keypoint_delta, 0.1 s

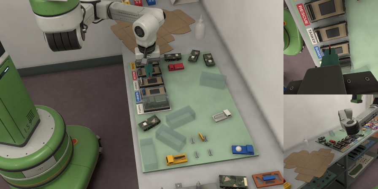R -34 828 944, 0 100 0, 100 0 7, 2. Base. Camera 935, -6 71 70, 100 8 0

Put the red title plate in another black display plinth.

R474500554503501499494501499 B500500500
